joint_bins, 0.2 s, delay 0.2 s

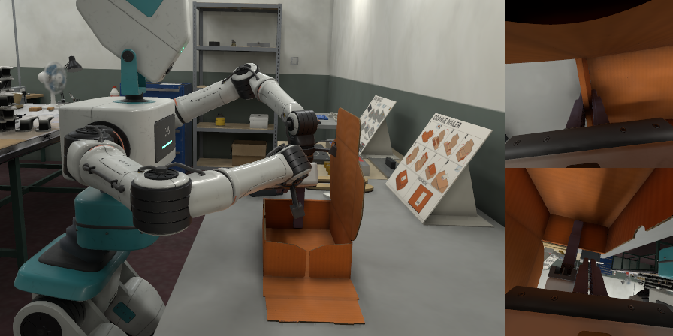R joints 85 52 -84 106 -41 48 -64, 434 -13 120, -6 90 -43, -99 -9 -6, 4. L joints 117 5 -120 80 -59 75 -115, 479 26 23, 0 8 -100, 4 -100 -8, 13. Torso joints 209. Base. Camera 418 -1122 421, -5 97 -22, 100 6 2

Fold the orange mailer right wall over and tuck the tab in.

138 131 130 115 119 162 113 14 128 128 128 127 128 129 127 17 128 128 128 128
